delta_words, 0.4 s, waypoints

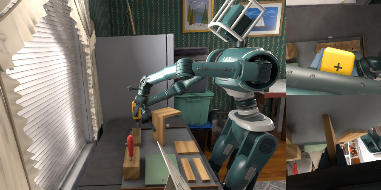R 59 516 1216, 42 59 -69, 86 0 52, 15. L -58 395 1206, -37 92 12, 31 0 95, 42. Base. Camera 1351, -1 23 97, 100 4 0

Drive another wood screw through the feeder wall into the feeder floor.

R down 1 tipaway 0 close 15 L down 1 away 1 tipaway 0 close 10 B500500500
